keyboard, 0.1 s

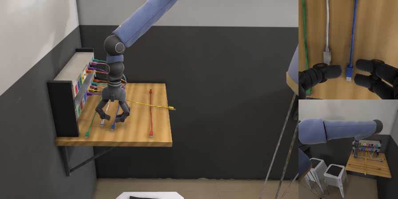R -168 670 1056, -9 100 -2, 100 9 -1, 23, tips 0 -23 158, 15 22 160, -15 22 160. Base. Camera 1557, 0 47 88, 100 -1 0

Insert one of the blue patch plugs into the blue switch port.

> f3 s1
